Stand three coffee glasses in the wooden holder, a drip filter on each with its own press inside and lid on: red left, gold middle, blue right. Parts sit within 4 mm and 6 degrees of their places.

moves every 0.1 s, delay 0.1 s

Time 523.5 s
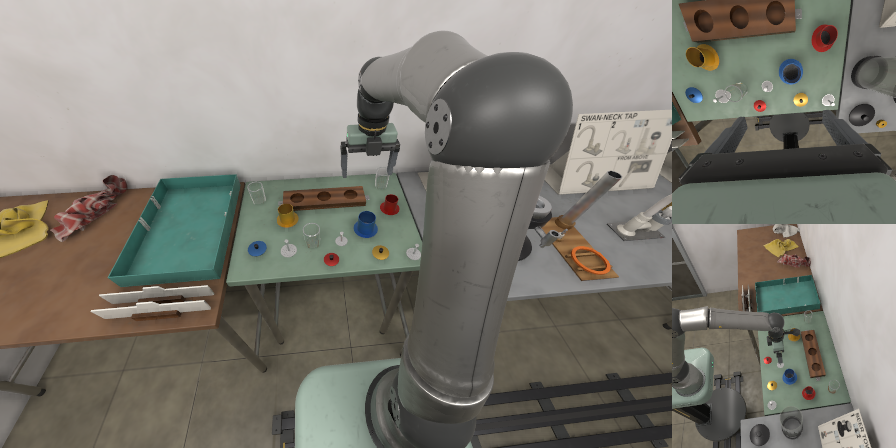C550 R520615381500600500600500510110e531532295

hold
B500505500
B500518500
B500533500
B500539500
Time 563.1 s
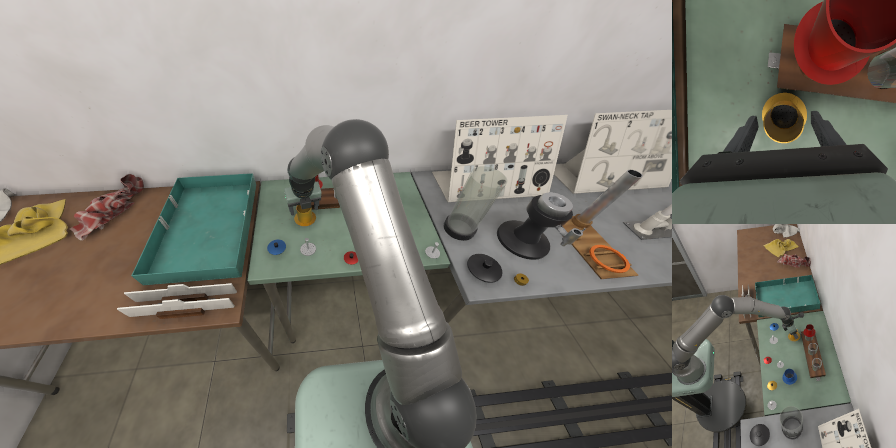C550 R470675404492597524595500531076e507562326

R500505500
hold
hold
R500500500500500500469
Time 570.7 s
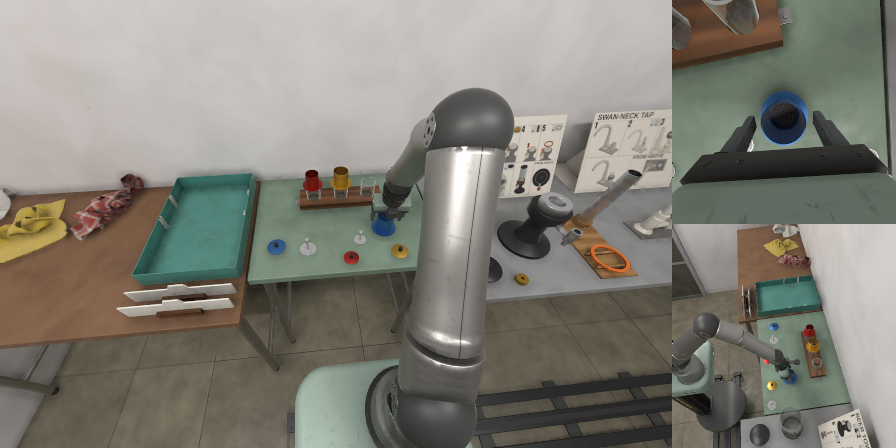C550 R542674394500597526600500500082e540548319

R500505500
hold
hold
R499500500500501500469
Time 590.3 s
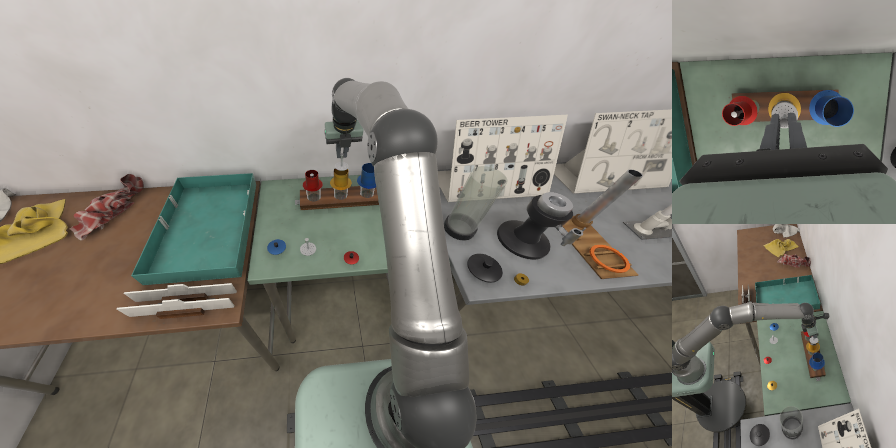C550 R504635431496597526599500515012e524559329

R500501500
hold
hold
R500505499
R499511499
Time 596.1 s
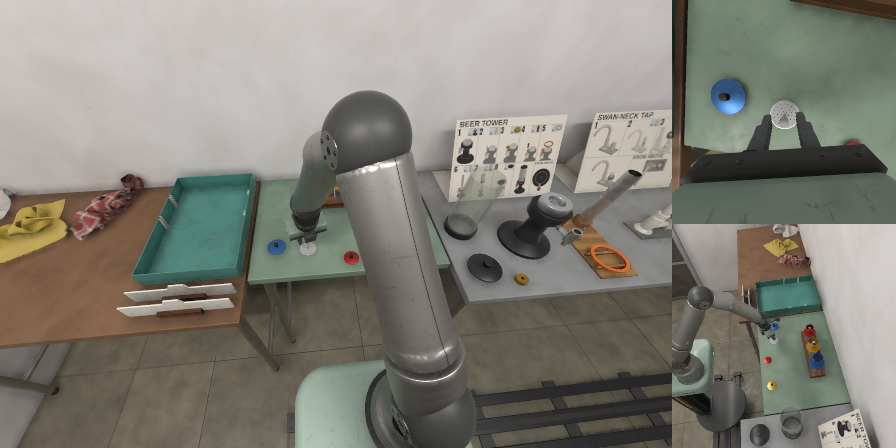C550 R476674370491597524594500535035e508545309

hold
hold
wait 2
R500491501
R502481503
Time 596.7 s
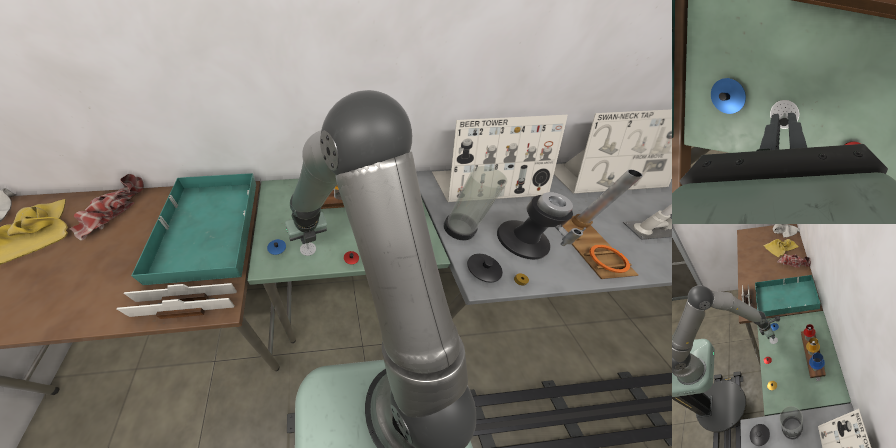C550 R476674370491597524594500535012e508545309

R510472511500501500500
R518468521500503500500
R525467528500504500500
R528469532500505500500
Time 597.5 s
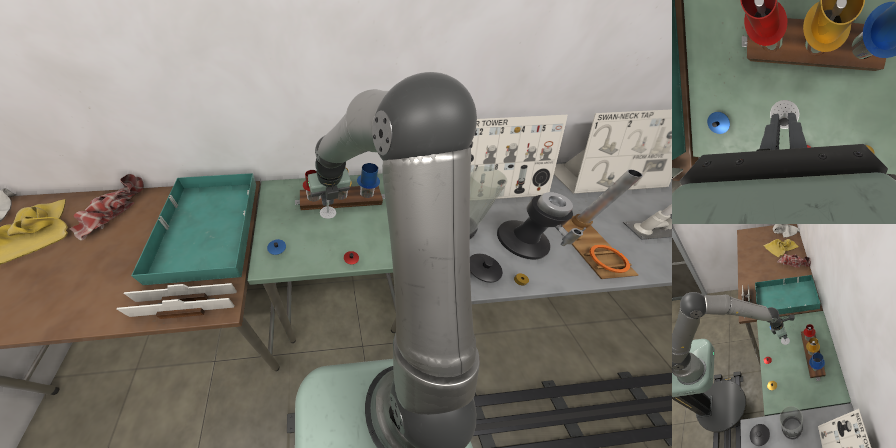C550 R494649392493597525597500525012e522540307

R532478536501506500500
R533478537501506500500
R532480537500506500500
R533481538500506500500
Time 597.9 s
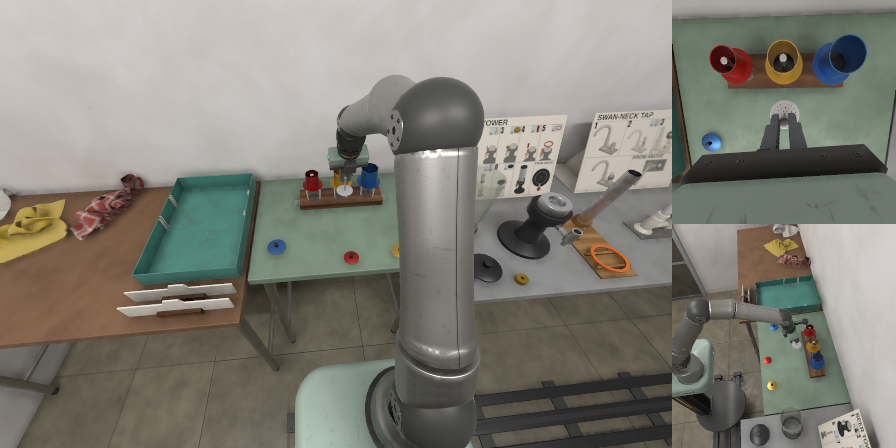C550 R508639408495597526599500516012e527543312

R533483538500506499500
R532485538501505499500
R530490535501504500500
R526494529500503500500
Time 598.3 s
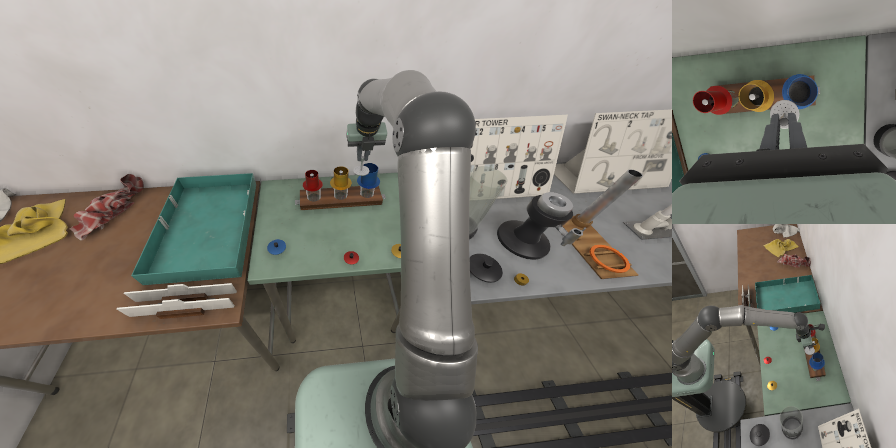C550 R522632425498597526600500508012e531550321

R518500521500502500500
R511505514
R506505507501501500500
R502505503
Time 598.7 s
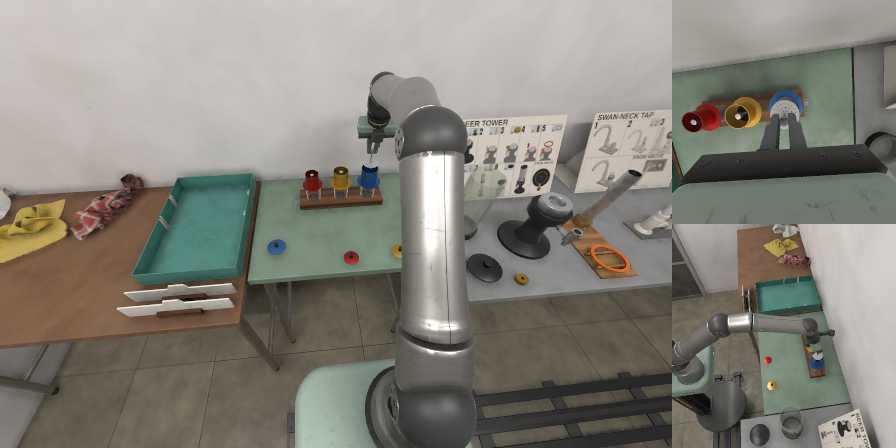C550 R530632433499597525600500505012e534558329

hold
R500501500
hold
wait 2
R499505500
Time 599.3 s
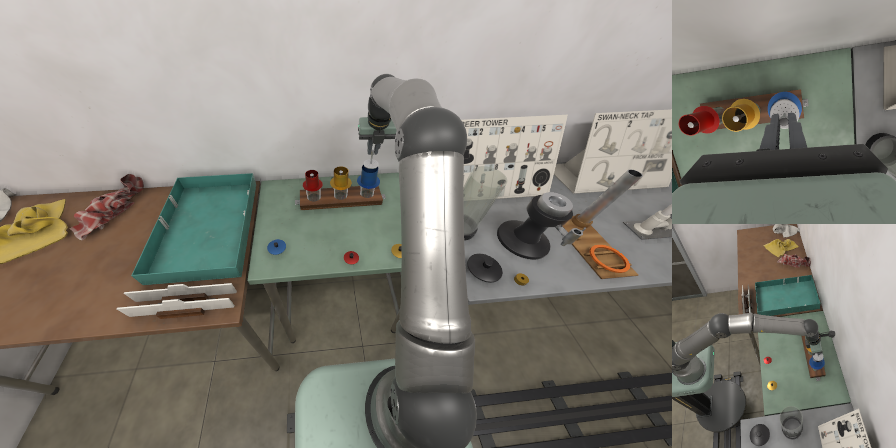C550 R530633433499597526600500505012e534559329

R499511499
R499517499
R500520500
R500525500
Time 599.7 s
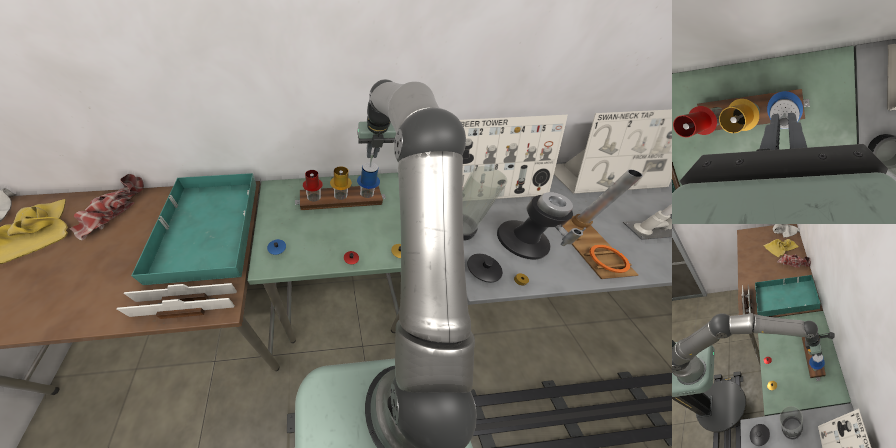C550 R530637433499597526600500505012e534560330

R500528500
R500525500
R500519500
R500512500
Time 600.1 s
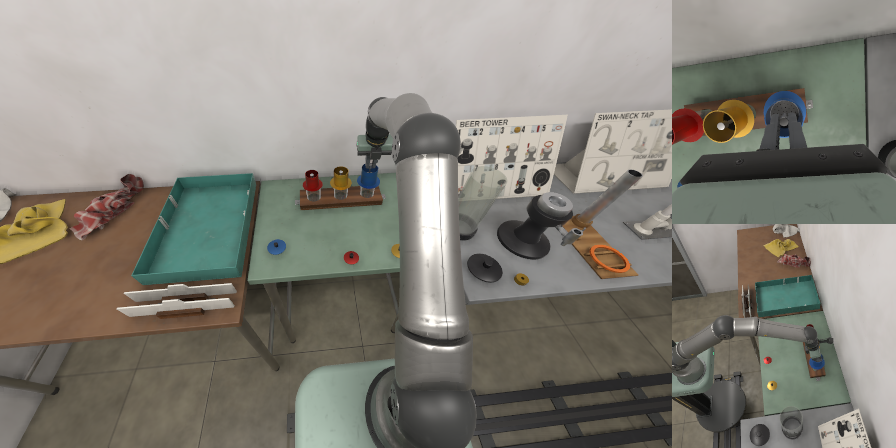C550 R530648433499597526600500505012e534563332

R500506500
R500502500
hold
hold
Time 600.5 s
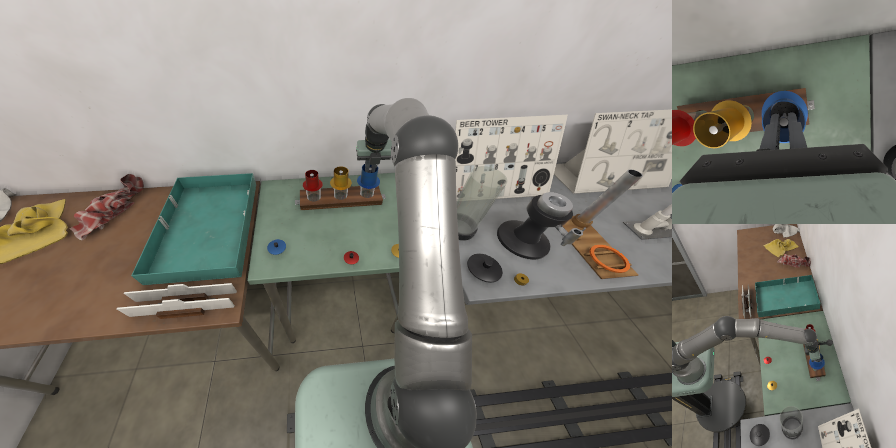C550 R530652433499597526600500505012e534564333

R500500500500500500510
R500500500500500500509
hold
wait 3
R500491500
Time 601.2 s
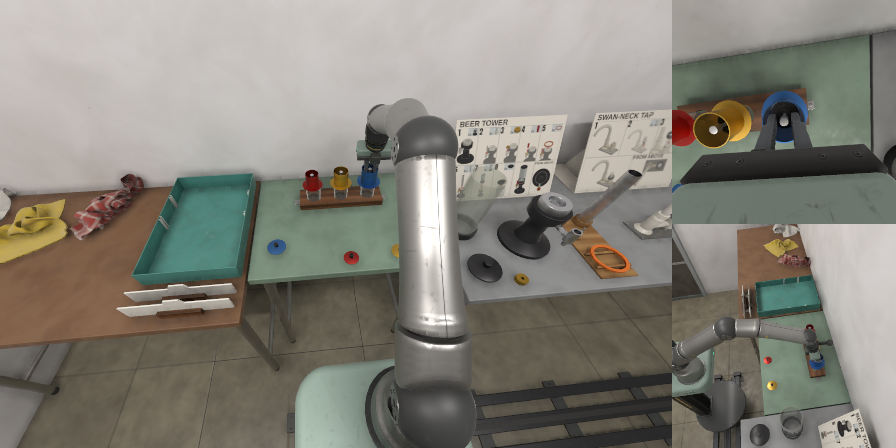C550 R530652433499597526600500505021e534564333

R500481500
R499471499
R498470495500500500504
R495483481500499500500
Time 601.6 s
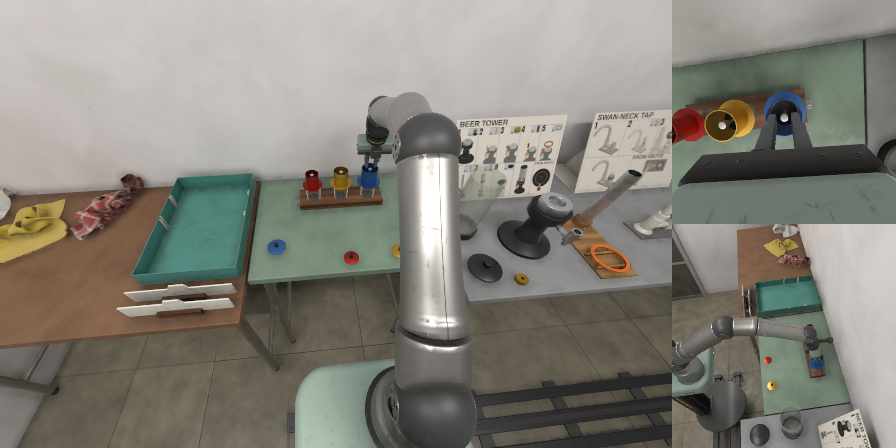C550 R530645433499597526600500505021e534561331

R492500465500499500508
R490512456500498500500
R489517452500498500505
R488520451499498500500
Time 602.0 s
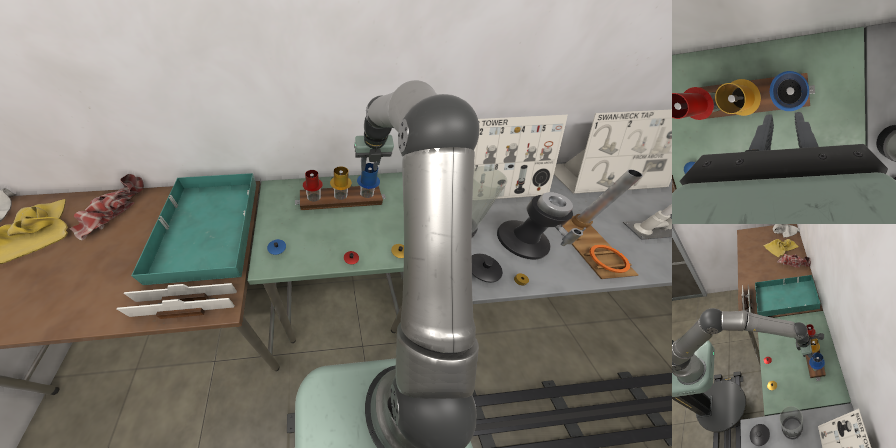C550 R527642423498596527600500506031e533550321

R488520452499497500500
R488521453499497500500
R489522452500497500500
R489523452500497500500
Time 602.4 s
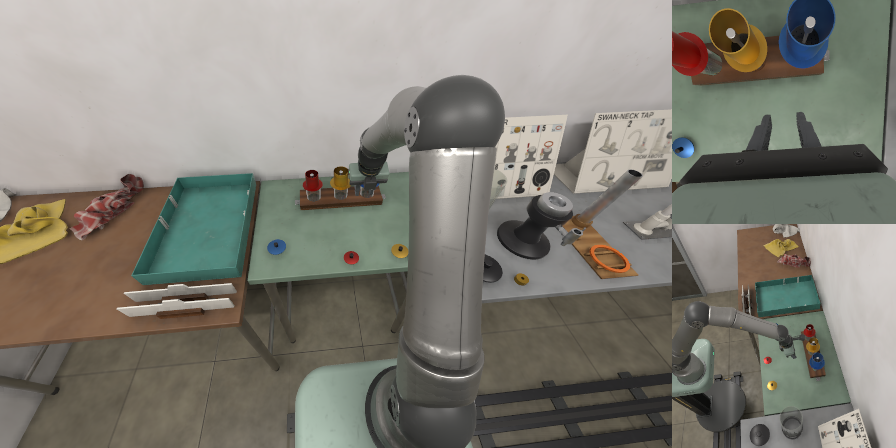C550 R521652399497597526599500511036e531541311

R489524453499497500500
R488524454499497500500
R489525455
R490523460500498500500
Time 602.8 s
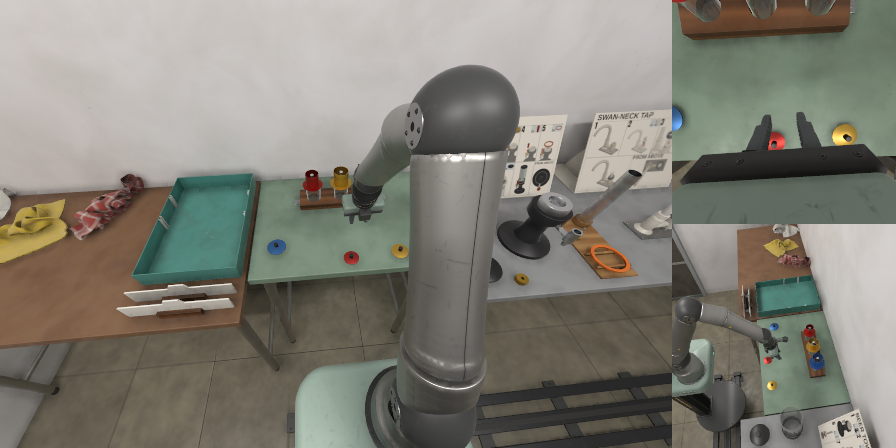C550 R516662378496597526599500515036e529537304

R492521467
R494517476
R496513485499499500500
R498509492
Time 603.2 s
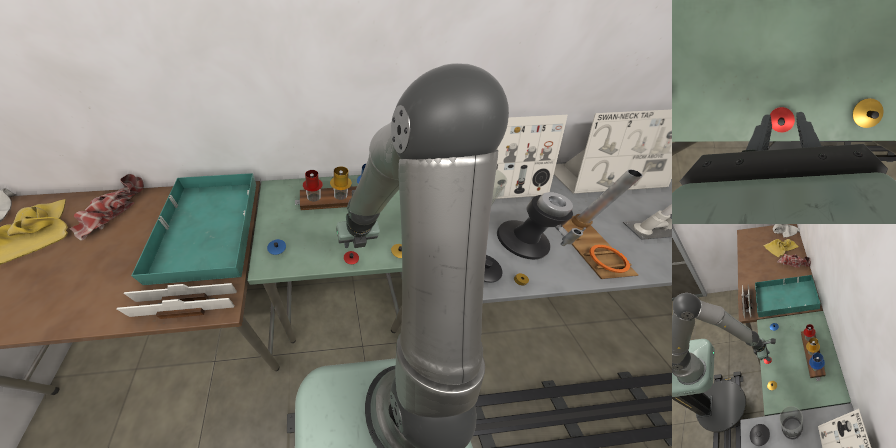C550 R513671363496596526599500517036e525537303

R500506496
hold
R499501500
hold
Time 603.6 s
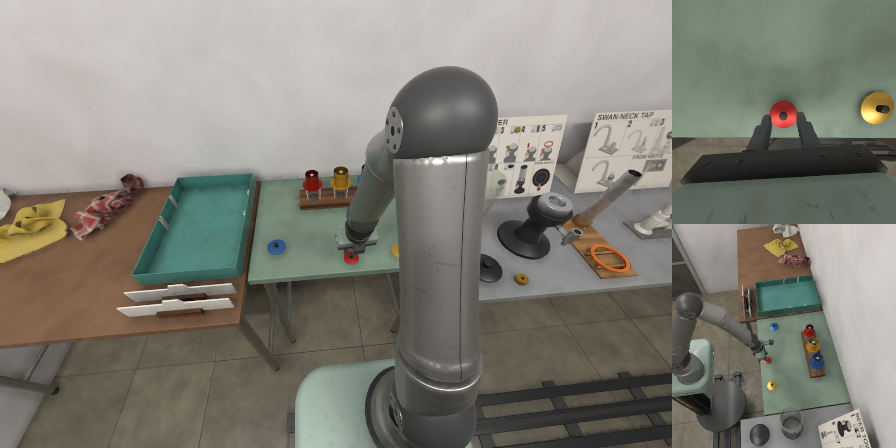C550 R512674361495597525598500518036e525538304

R500500500
hold
hold
R499507500
R499514499
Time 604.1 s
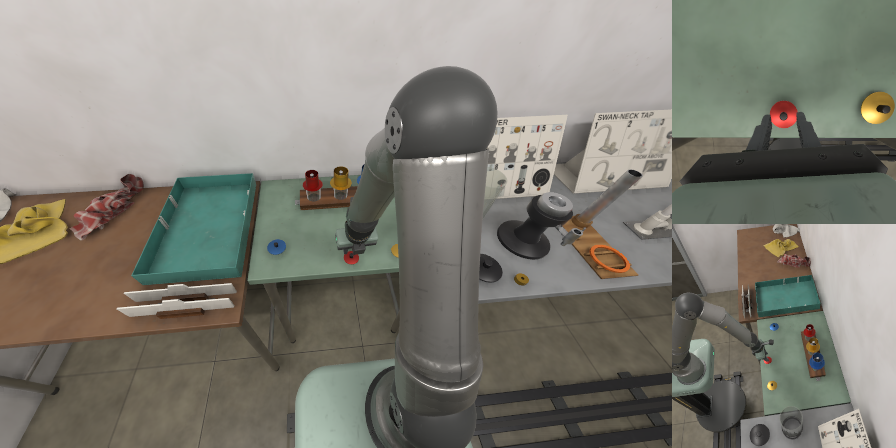C550 R512674361495597525598500518036e524538304

R499516499
R500515500
R500511500
R500506500
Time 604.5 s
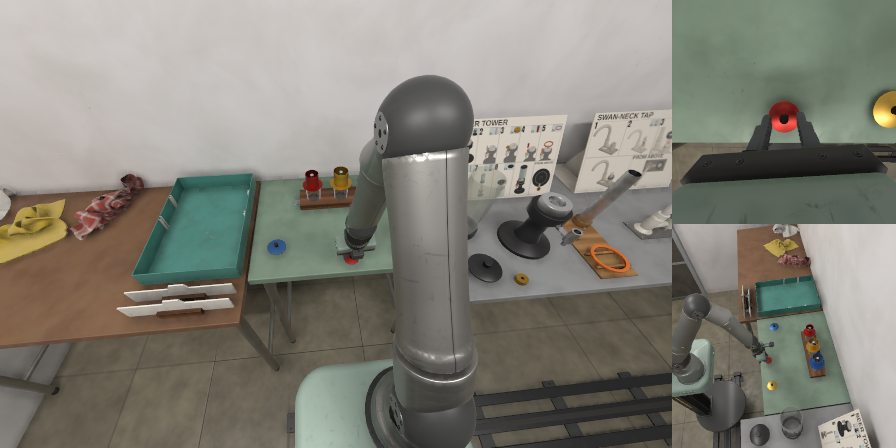C550 R512681360495597525598500518036e523541309

hold
hold
R500500500500500500472
hold
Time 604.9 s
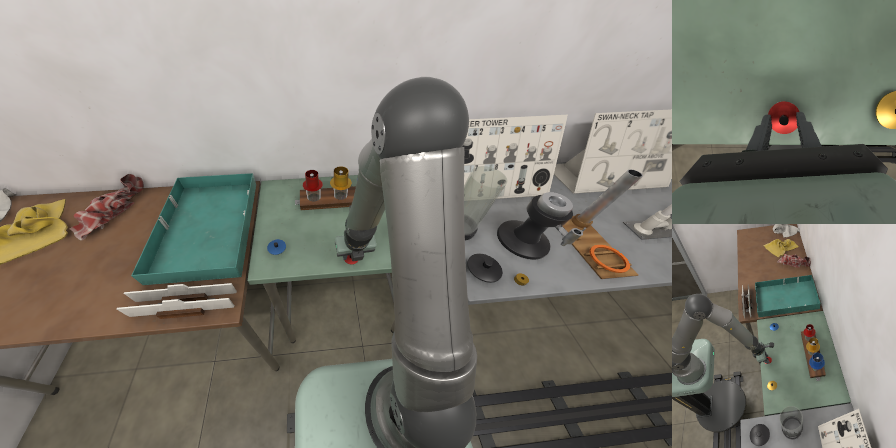C550 R512682360495597525598500518033e522542310

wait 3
R500500500500500500495
hold
hold
R500492501
R499483503
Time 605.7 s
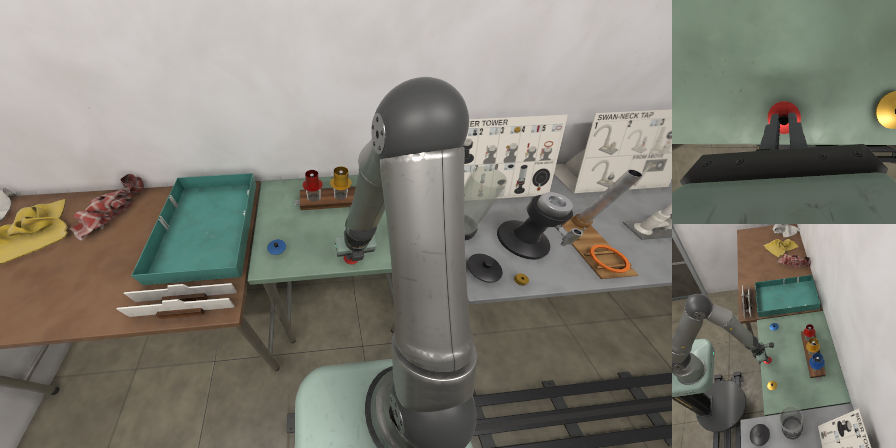C550 R512682360495597525598500518012e522542310

R493475514
R486472527500499500500
R482471536
R480470540500499500500
